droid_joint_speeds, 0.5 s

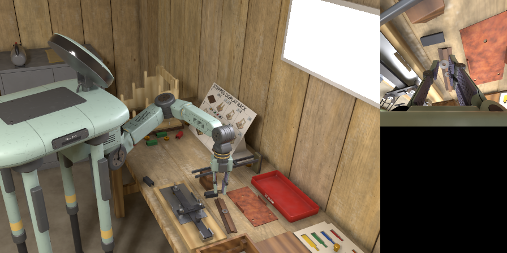R joints -12 105 84 110 70 84 -147, 531 -347 74, -9 -11 -99, 76 -65 0, 21. Torso joints 610. Base. Camera -455 -1123 1051, 63 61 -48, 71 -70 4

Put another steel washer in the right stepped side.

[-0.32, -0.04, -0.29, 0.02, -0.16, 0.35, 0.86, 0.88, 0.002, 0.000, 0.000, 0.000]
